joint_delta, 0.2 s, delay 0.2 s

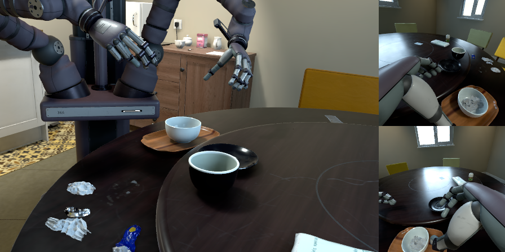R joints 33 48 71 96 128 -28 -141, 581 108 208, -10 66 -74, 94 31 16, 58, tips 9 5 139, 21 91 140, 4 65 140, -9 36 58, -23 35 52. L joints 110 -6 75 112 61 43 -53, 505 348 139, 24 -60 -76, -96 -26 -10, 114, tips 15 32 133, 21 -116 137, 4 -116 137, -13 -117 132, -29 -117 115. Torso joints 383. Camera 1516 -4 359, -91 24 -33, 24 97 5

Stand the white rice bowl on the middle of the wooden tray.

done
